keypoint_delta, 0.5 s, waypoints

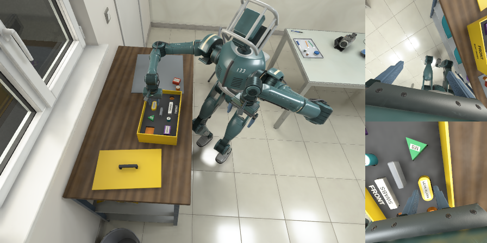R -141 1007 842, 0 100 1, -100 0 8, 37. L 306 784 582, 0 100 0, -71 0 71, 110. Base. Camera 1107, 3 82 57, 100 -4 0

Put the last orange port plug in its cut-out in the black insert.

R500444501500501500500501499 L500500500 B500500500
